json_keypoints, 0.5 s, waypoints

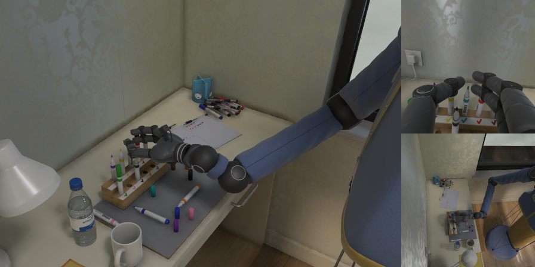R 825 -165 185, 98 -8 -16, -7 -100 5, 13, tips 0 -18 177, 15 17 178, -15 17 178. Base. Camera 151 670 922, 39 -74 -56, -87 -48 3
{"arm": {"points": [706.5, -155.4, 204.0, 825.8, -148.6, 184.5, 823.5, -181.1, 186.2], "thumb": [0.0, -18.0, 176.7], "index": [15.2, 17.3, 177.9], "middle": [-15.2, 16.9, 178.5]}, "base": [0.0, 0.0, 0.000]}

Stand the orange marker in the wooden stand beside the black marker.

{"arm": {"points": [665.7, -189.3, 226.4, 757.4, -153.8, 155.7, 768.6, -183.1, 162.9], "index": [15.2, 17.4, 177.8], "middle": [-15.2, 17.6, 178.5]}, "base": [0.0, 0.1, 0.001]}
